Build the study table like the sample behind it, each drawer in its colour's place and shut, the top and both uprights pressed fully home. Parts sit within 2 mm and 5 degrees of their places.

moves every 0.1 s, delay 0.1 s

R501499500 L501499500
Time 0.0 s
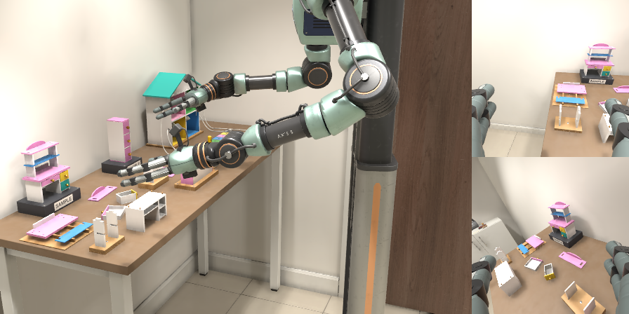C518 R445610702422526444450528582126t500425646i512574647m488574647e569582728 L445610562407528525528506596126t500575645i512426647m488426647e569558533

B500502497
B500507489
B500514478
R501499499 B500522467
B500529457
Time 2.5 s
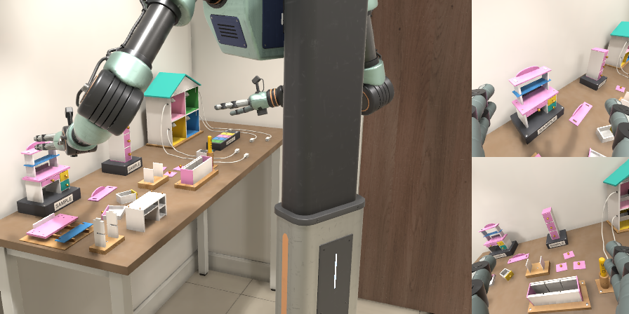C518 R493610711406526523531528591126t500425646i512574647m488574647e593582633 L386610620460528587591506540126t500575645i512426647m488426647e444558507

hold
hold
hold
L500500499
L502503501498500502500
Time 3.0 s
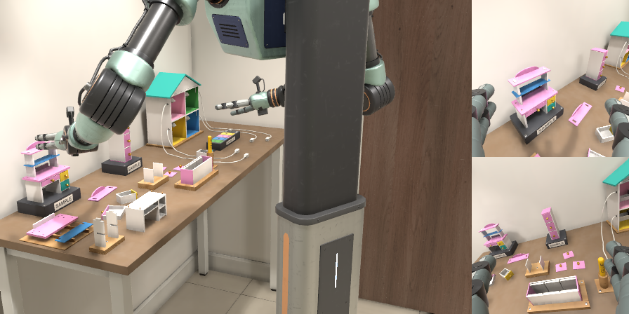C518 R493610711406526523530528591126t500425646i512574647m488574647e593582633 L386610620460528587591506540126t500575645i512426647m488426647e444558507

L505509503494500504500
L507516506491500507500
L508523508487501509500
L510528511485501510500
L512530513483502509500
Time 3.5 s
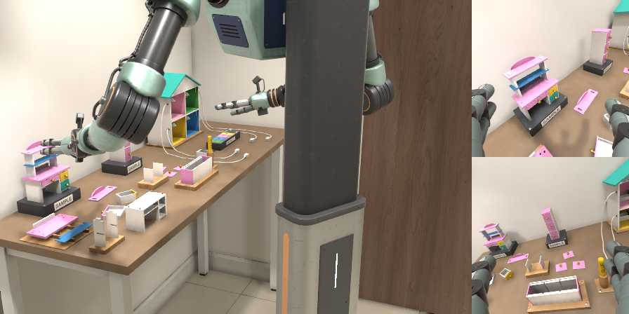C518 R493610711406526523530528591126t500425646i512574647m488574647e593582633 L389619623457536583590522537126t500575645i512426647m488426647e450564511

L515530516481503509500
L517528518481504508500
L518525518482504507500
L517521517484504506500
L515516514487503504500
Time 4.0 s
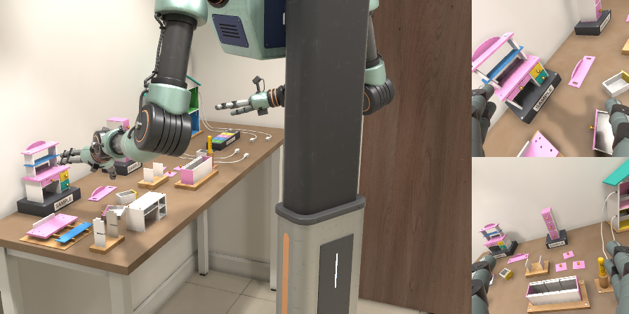C518 R493610711406526523531528591126t500425646i512574647m488574647e593582633 L397635633454555570586547519126t500575645i512426647m488426647e466579529

L511511510491503502500
L507505506495502501500
hold
L501499500
L501499499500500500500
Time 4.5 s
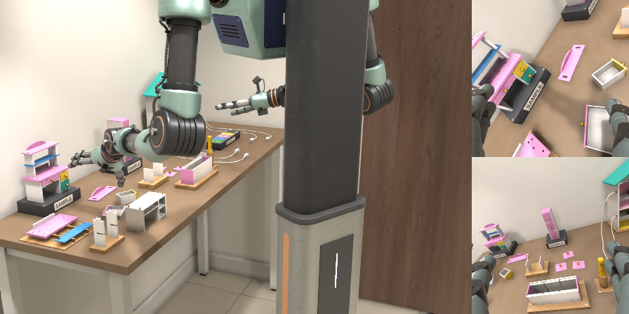C518 R493610711406526523530528591126t500425646i512574647m488574647e593582633 L400639636454560566585551513126t500575645i512426647m488426647e470581534

hold
L500499499499500500500t500496500i500504500m500504500
L495501495494501499500t500488500i500512500m500512500
L490503489488501498500t500488500i500512500m500512500
L486506484484502497500t500490500i500511500m500511500
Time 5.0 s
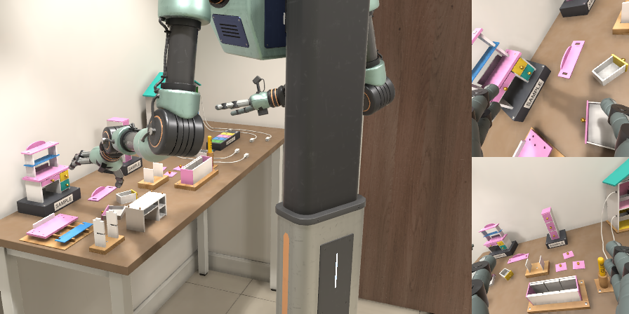C518 R493610711406526523530528591126t500425646i512574647m488574647e593582633 L399639634455564563586551509116t500567646i512434647m488434647e469581534

L484508481482502497500t500493500i500511500m500511500
L481509479480503497500t500494500i500511500m500511500
L480510477480504496500t500495500i500510500m500510500
L478511475481505496500t500494500i500504500m500504500
L477512473482505495500t500493500i500504500m500504500
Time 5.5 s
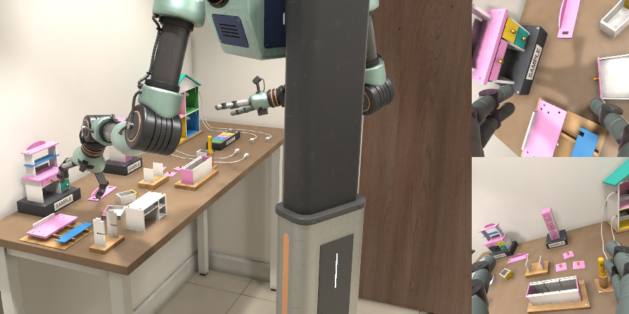C518 R493610711406526523530528591126t500425646i512574647m488574647e593582633 L390645624462584540588545488089t500556646i512450647m488450647e457580536

L477511475482506493500t500501500
L480509478483506490500t500487500i500514499m500514499
L483508482485505488500t500497500i500501500m500501500
L486507485486504487500t500494500i500502500m500502500
L487505487487504486500t500502499i500494500m500494500
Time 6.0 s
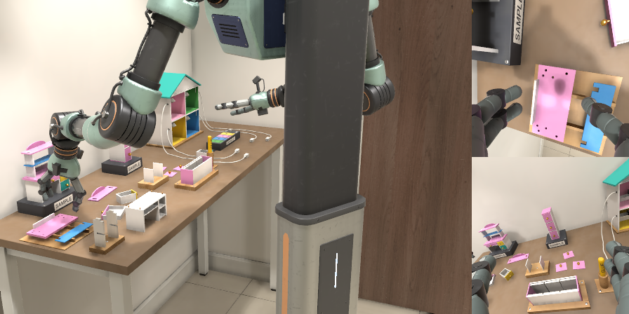C518 R493610711406526523530528591126t500425646i512574647m488574647e593582633 L379651611482597514592522467074t500547646i512456647m488456647e441576545

L489504489489504487500
L491503491491503489500
L494502493493502492500
L498500496497501496500
hold
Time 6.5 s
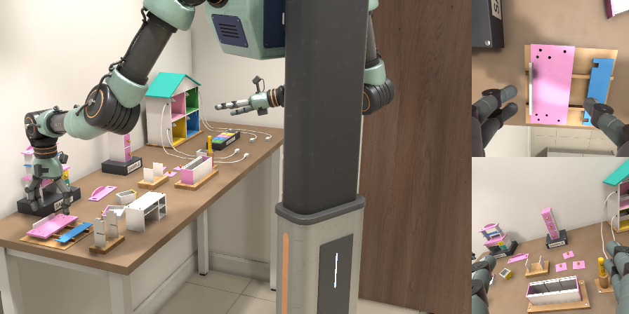C518 R493610711406526523530528591126t500425646i512574647m488574647e593582633 L374653607499600500592501461079t500548645i512453647m488453647e433573556

hold
hold
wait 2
L501499500
L502498500
hold
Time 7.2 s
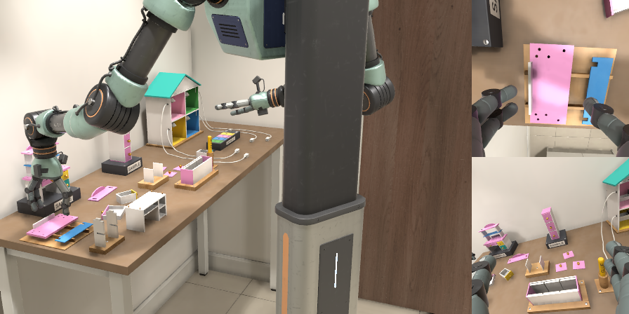C518 R493610711406526523530528591126t500425646i512574647m488574647e593582633 L375653607499600500592501461079t500548645i512453647m488453647e432573556

hold
hold
L500509499
L500519499
L501523500
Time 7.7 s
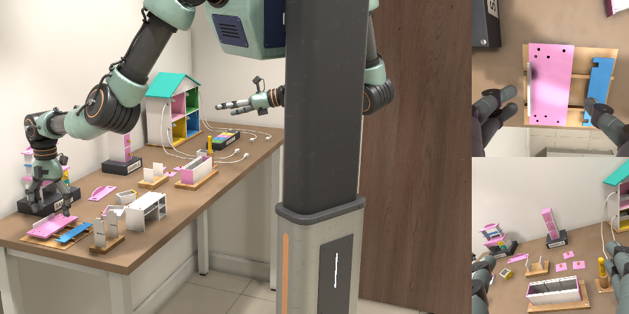C518 R493610711406526523530528591126t500425646i512574647m488574647e593582633 L375656607500600500592500461079t500548645i512453647m488453647e433573557

L500520500500500500500
L501517499
L501512499
L501506499
hold
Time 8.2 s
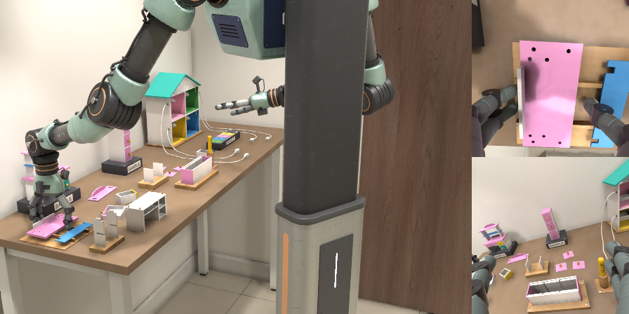C518 R493610711406526523530528591126t500425646i512574647m488574647e593582633 L375665607500600500592500461079t500548645i512453647m488453647e432573563

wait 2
Lt500494500i500505500m500505500
hold
Li500505500m500505500
Lt500495500i500505500m500505500
Lt500496500i500505500m500505500
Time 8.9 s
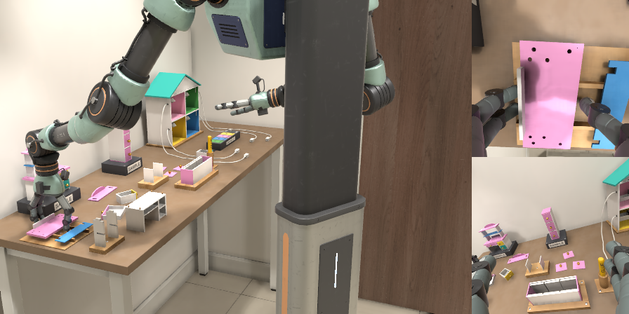C518 R493610711406526523530528591126t500425646i512574647m488574647e593582633 L375665607500600500592500461069t500543645i512457647m488457647e432573563

Lt500495500i500505500m500505500
Lt500495500i500505500m500505500
Lt500499500i500501500m500501500
Lt500495500i500504500m500504500
Lt500489498i500508499m500508499
Lt500486498i500510499m500510499
hold
Lt500486497i500512498m500512498
hold
Lt500486498
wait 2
L501489500
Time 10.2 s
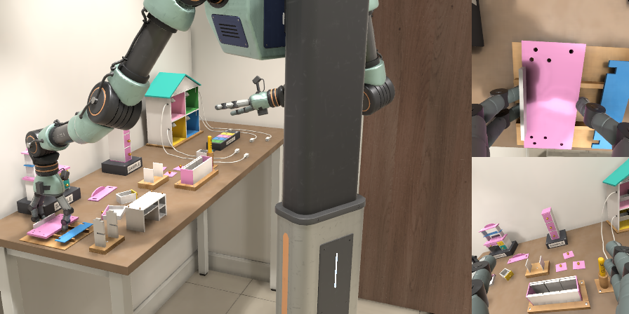C518 R493610711406526523530528591126t500425646i512574647m488574647e593582633 L375665607500600500592500461059t500538645i512462646m488462646e432573563

L501477501
L502464504
L504458507
L508456516
L511459525
